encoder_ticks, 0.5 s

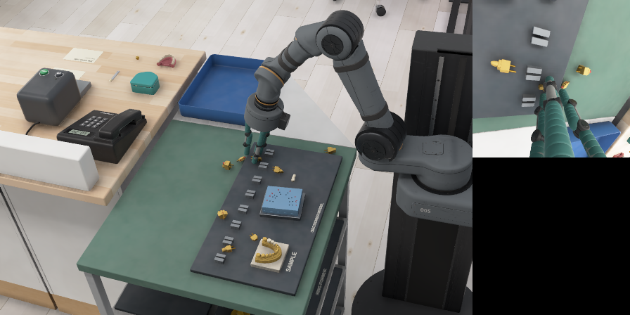R joints 84 15 16 123 -5 31 -165, 23 -518 36, -2 -25 -97, 82 -55 12, 28. Torso joints 681. Base. Camera 1315 -8 1255, -69 -30 -66, -33 94 -9
3007,2218,2229,3449,1987,2398,176,28,681,0,0,2048

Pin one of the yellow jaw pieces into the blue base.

2980,2263,2204,3396,1949,2539,512,31,681,0,0,2048
